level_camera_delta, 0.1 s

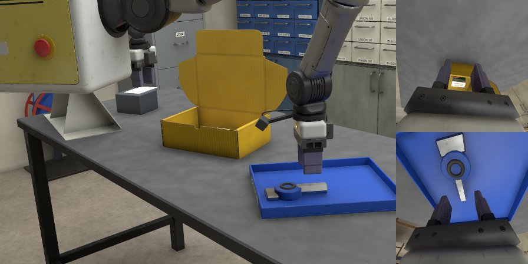R 216 408 1084, 0 100 0, 1 0 100, 50. L -193 303 1628, 0 100 0, 59 0 81, 42. Base. Camera 484, -2 28 96, 100 7 0

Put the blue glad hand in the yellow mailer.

R498541501500500500500 L500500500
